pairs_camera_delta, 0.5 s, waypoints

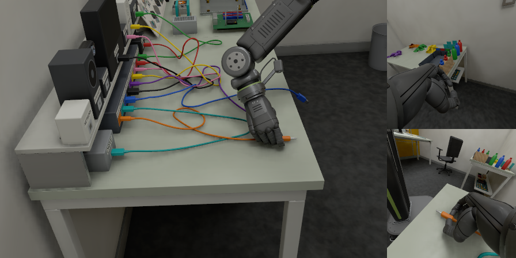R 197 29 868, 48 71 51, 0 58 -82, 1, tips 16 29 91, 16 47 92, 6 37 55, -8 34 50, -18 33 45. L 415 237 96, -29 51 81, 71 -45 54, 4, tips 15 -27 91, 15 -51 92, 6 -36 62, -8 -34 56, -18 -33 50. Base. Camera 1317, -6 -81 -58

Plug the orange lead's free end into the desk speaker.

R: position x=-10 y=-44 z=-29 rotation rx=+1.1 ry=+11.5 rz=+7.9 grip=-1 thumb thumb_x=+0 thumb_y=+15 thumb_z=-9 index index_x=+3 index_y=-14 index_z=-10 middle middle_x=+0 middle_y=+1 middle_z=-3 ring ring_x=+0 ring_y=+1 ring_z=-2 little little_x=+0 little_y=+1 little_z=-2 | L: position x=+0 y=-1 z=+0 | base forward=+0 left=+0 turn_left=+0.0
